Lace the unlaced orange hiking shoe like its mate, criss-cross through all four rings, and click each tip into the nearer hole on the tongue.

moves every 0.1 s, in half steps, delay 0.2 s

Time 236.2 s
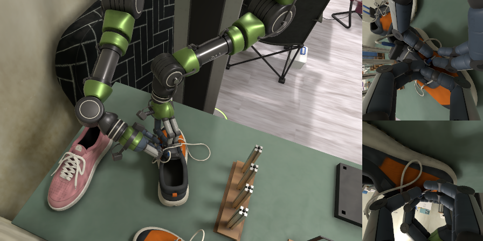C556 R489678342563576515447528580004t500489630i512510631m488510631e463604424 L496675343519570431444566551000t500505629i512495632m488497631e569605415

Rt500505500i500495500m500495500
Rt500500499i500495500m500500499
Rt500500499i500495499m500500499
Rt500503498i500499499m500497498
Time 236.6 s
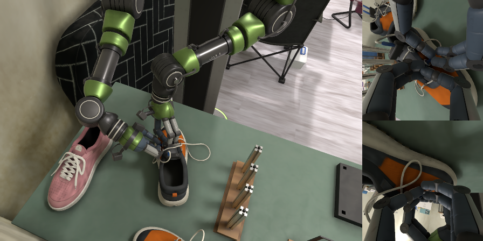C556 R489678342563576515447528580000t500493630i512505631m488507632e463604424 L496675343519570431444566551000t500505629i512495632m488497631e569605415

Rt500506497i500499498m500495498
Ri500499498
Rm500495498
hold
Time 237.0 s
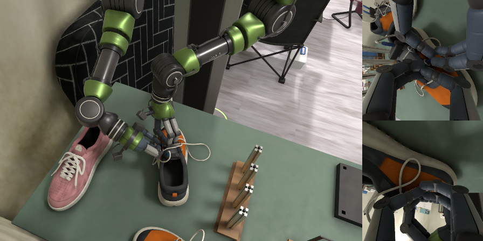C556 R489678342563576515447528580000t500494629i512503630m488507631e463604424 L496675343519570431444566551000t500505629i512495632m488497631e569605415

hold
hold
hold
hold
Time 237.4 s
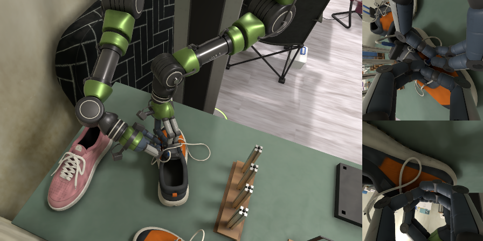C556 R489678342563576515447528580000t500495629i512503630m488507631e463604424 L496675343519570431444566551000t500505629i512495632m488497631e569605415

Lt500501499i500501498m500499499
Lt500506500i500495499m500493499
Lt500510500i500491499m500490499
Li500491500m500490500
hold
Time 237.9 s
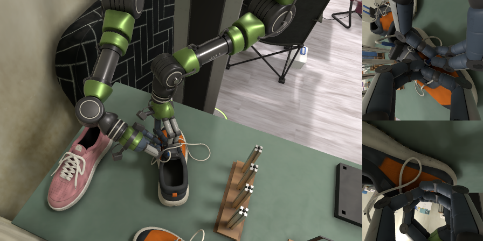C556 R489678342563576515447528580000t500495629i512503630m488506631e463604424 L496675343519570431444566551000t500508629i512493631m488494630e569605415

Li500497500
hold
hold
hold
hold
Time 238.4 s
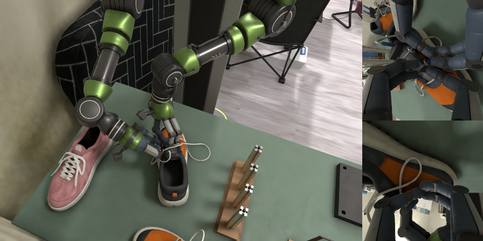C556 R489678342563576515447528580000t500495629i512503630m488506631e463604424 L496675343519570431444566551012t500515629i512486631m488486631e569605415

hold
hold
hold
R500498502
R496498502
R490498501
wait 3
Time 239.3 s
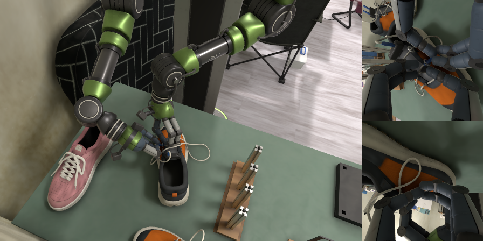C556 R488677342563576515447528580000t500495629i512503630m488506631e463604424 L496675343519570431444566551012t500515629i512486631m488486631e569605415

hold
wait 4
R500498502499500508500
R500498502500500518500
R500498502499500524500
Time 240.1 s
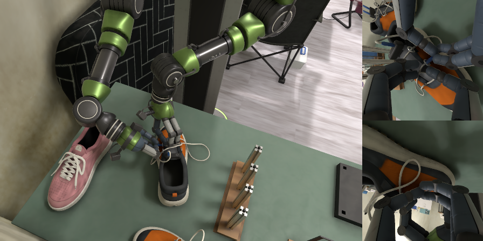C556 R488677342563576515447528580000t500495629i512503630m488506631e463604424 L496675343519570431444566551012t500515629i512486631m488486631e569605415

R500498502499500524500 Lt500501501
R502498502500500518500
hold
hold
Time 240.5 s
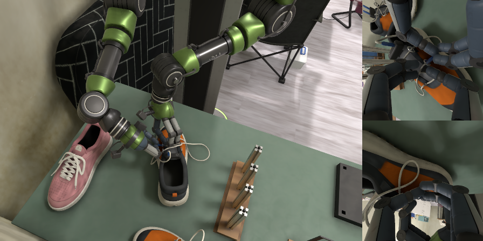C556 R488678342553583515444521580000t500495629i512503630m488506631e464604427 L496675343519570431444566551012t500515629i512486631m488486631e569605415

R500500502
hold
hold
Lt500501500
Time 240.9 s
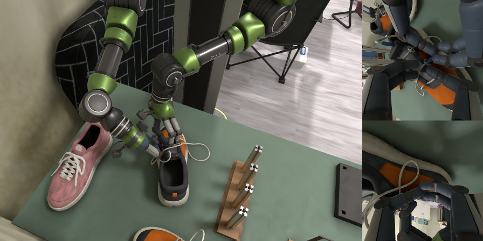C556 R488678342551585516443519580000t500495629i512503630m488506631e465604428 L496675343519570431444566551012t500515629i512486631m488486631e569605415

hold
hold
hold
R496500502
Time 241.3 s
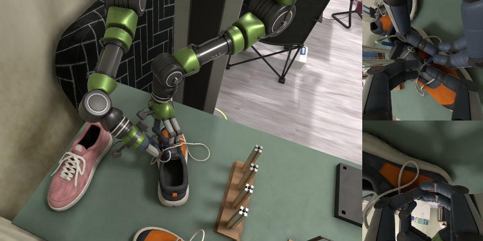C556 R488678342551585516443519580000t500495629i512503630m488506631e465604428 L496675343519570431444566551012t500515629i512486631m488486631e569605415

R492500503
R488498504
R488498502
R488498502
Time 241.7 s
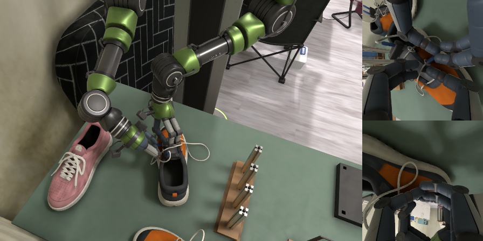C556 R487678342551585516443519580000t500495629i512503630m488506631e465604428 L496675343519570431444566551012t500515629i512486631m488486631e569605415

R490498499 Lt500501501
hold
hold
R500500502
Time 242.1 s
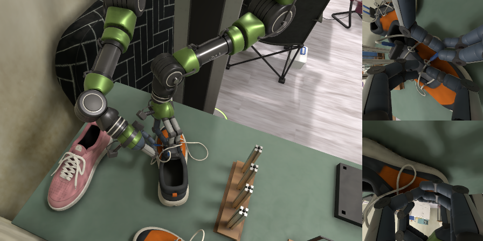C556 R485678342551585516443519580000t500495629i512503630m488506631e464604427 L496675343519570431444566551012t500515629i512486631m488486631e569605415

R500500502
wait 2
R496498501
R490498499
R486498498
R485498496
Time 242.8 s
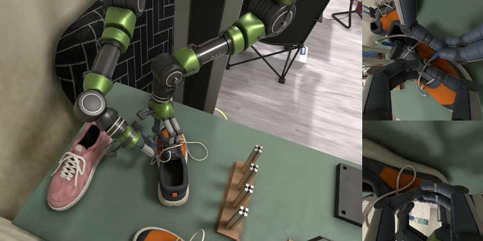C556 R484678342551585516443519580000t500495629i512503630m488506631e464604427 L496675343519570431444566551012t500515629i512486631m488486631e569605415

R485496496
R488496498
hold
R496498501
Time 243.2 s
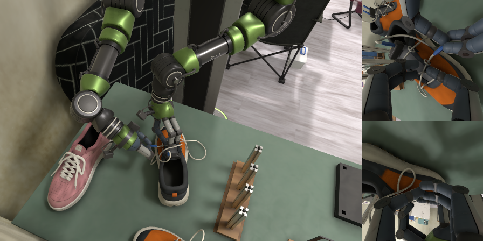C556 R482677341551585515443520580000t500495629i512503630m488506631e463604426 L496675343519570431444566551012t500515629i512486631m488486631e569605415

hold
R500500502
hold
hold
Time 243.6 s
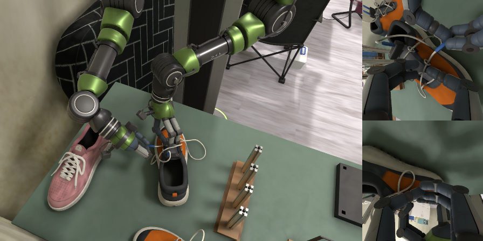C556 R480677341551585516443519580000t500495629i512503630m488506631e463604425 L496675343519570431444566551012t500515629i512486631m488486631e569605415

L503486506
L504474512500498502500
L510464515504492516500
L516460516510484531500
L524458513516474546500t500499500
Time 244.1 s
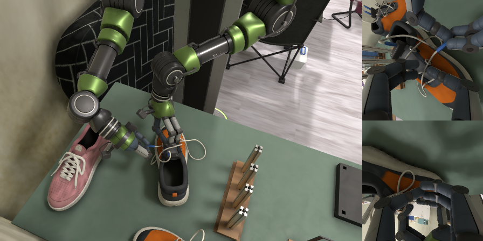C556 R480677341551585516443519580000t500495629i512503630m488506631e463604425 L496673344519570431444565551013t500516630i512486631m488486631e569606415

R502496502496500501500 L528458511521468556500
R500488502478496505500 L532458510525464557500
R496482502459490509500 L532458510528462559500
R495476505443486513500 L530460510529458557500
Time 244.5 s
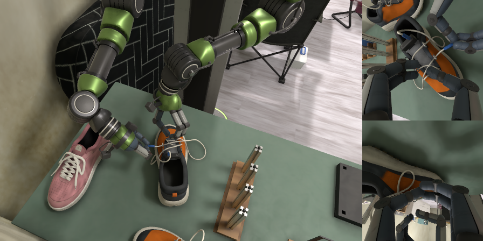C556 R480677341551585515443520580000t500495629i512503630m488506631e463604426 L499667346510579439425546547013t500516630i512486631m488486631e578606420

R495474505438484516500 L530460510533456552500
R495472505438484518500 L532464510535456550500
R494474503440484522500 L534468510536456548500
R494474503441486524500 L535474510540454545500
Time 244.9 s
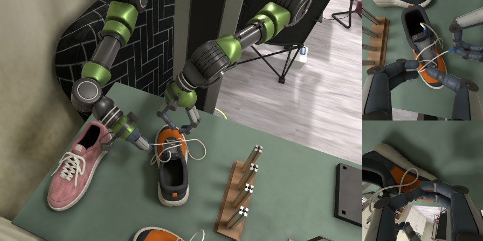C556 R479674341544589494436536568000t500495629i512503630m488506631e466606436 L504660348494589455406510532012t500515630i512486631m488486631e585605428

R494476501441486528500 L537476509544454541500
R496476502443486529500 L540482511545454539500
R496476502444486533500 L542486513547454534500
R496476502446486537500 L544492513550452532500
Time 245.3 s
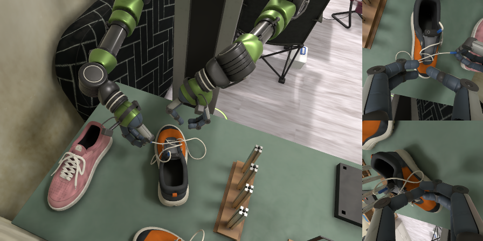C556 R478670341534588466425547546000t500495629i512503630m488506631e469606448 L510656350479594474402479504012t500515630i512486631m488486631e587604436

R494476503449488539500 L546496510552454528500
R494474503450488539500 L546502510556454525500
R492470503454488538500 L546504510557456521500
R486460500464486533500 L548504512559456517500
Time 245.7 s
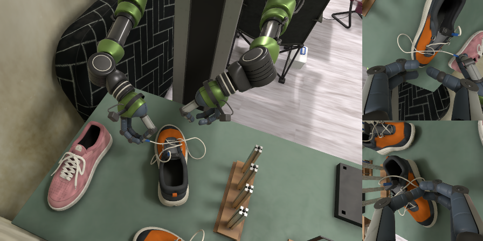C556 R477666340520578441412541525000t500495629i512503630m488506631e471605457 L517654352464593494412464469012t500515630i512486631m488486631e584603441

R482450498474484530500 L546502510556458515500
R477444497479482525500 L531502508539472509500
R477442497483482524500 L517502504521486503500
R475442495483482524500
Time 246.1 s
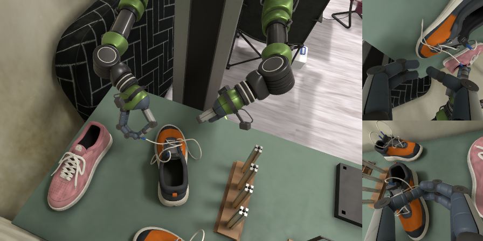C556 R475659340510566426404526510000t500495629i512503630m488506631e473603463 L524654354453587514428471436012t500515630i512486631m488486631e580603442

R477444495485484522500
R484460498488488516500 L500498502500500500500
hold
hold
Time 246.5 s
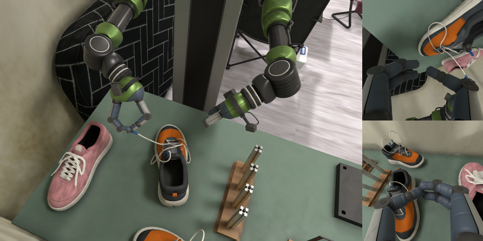C556 R471649339509560420401512498000t500495629i512503630m488506631e474603464 L526655355450584519433476430012t500515630i512486631m488486631e579603441

L500500502
hold
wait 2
R500478500495492507500
R500456498492486513500
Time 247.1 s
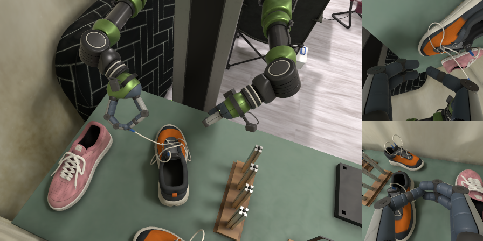C556 R469647338509558419401509495000t500495629i512503630m488506631e475603463 L526655355450584519433476430012t500515630i512486631m488486631e579603441

R499438496488480520500
R501434496487478522500
R503434496487478522500
R507436495486476520500
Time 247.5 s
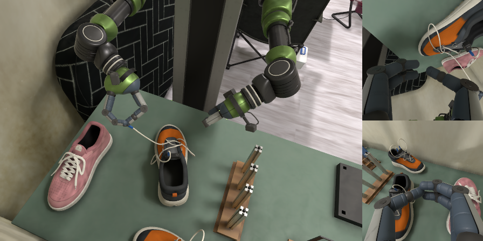C556 R469639338512554417401501486000t500495629i512503630m488506631e475603463 L526655355450584519433476430012t500515630i512486631m488486631e579603441

R514436496488476520500
R520436495490474519500
R524436497492474519500
R524438497492474519500
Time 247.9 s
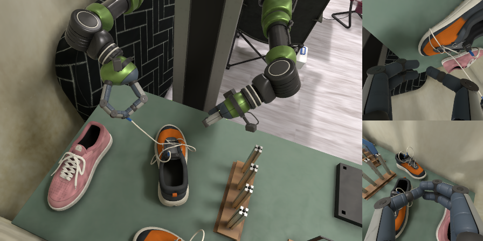C556 R471628337517550415405487473000t500495629i512503630m488506631e474604461 L526655355450584519433476430012t500515630i512486631m488486631e579603441

R524438497490474519500
R526438495490474519500
R526438497490474519500
R526442497490476519500
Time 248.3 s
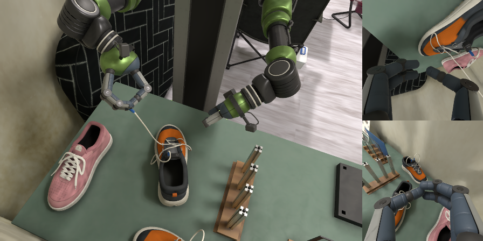C556 R475618336524548416412474460000t500495629i512503630m488506631e472605457 L526655355450584519433476430012t500515630i512486631m488486631e579603441

R518458500492482513500
hold
hold
hold
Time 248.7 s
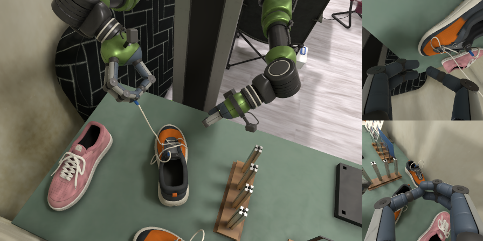C556 R479609335530547417421464451000t500495629i512503630m488506631e470605452 L526655355450584519433476430012t500515630i512486631m488486631e579603441

hold
R516482498501504508500 L513462490492500499500
R533464494504508516500 L527426478484500500500
R545450492503510522500 L541400471478500499500
R543446492503510520500 L551398469478500499500
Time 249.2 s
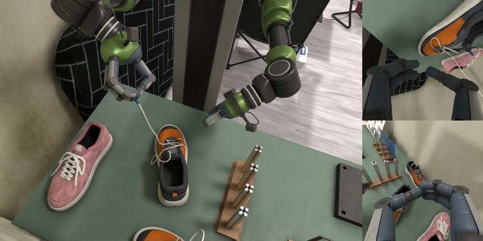C556 R480608335530547417421463451000t500495629i512503630m488506631e470605451 L527653354450585518433476430012t500515630i512486631m488486631e579603442

R533448494502506516500 L561406472478500499500
R525450493503500510500 L573414473478500499500
R517452490503498506500 L586426475478500499500
R513456490503496506500 L594432476476500499500
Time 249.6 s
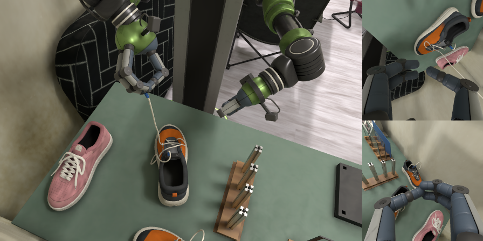C556 R486600333520551417424455454000t500495629i512503630m488506631e468606447 L535637349450587507433467433012t500515630i512486631m488486631e576603442

R507470493 L600438477477500497500
L598442479477500497500
R502494502 L571460487
L538478495
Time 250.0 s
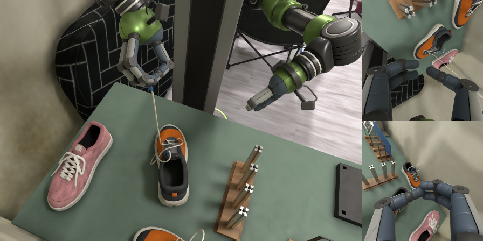C556 R489593331519553418426453452000t500495629i512503630m488506631e467606438 L550625344451587495433458438012t500515630i512486631m488486631e571603439

L510492501498500498500
hold
hold
hold
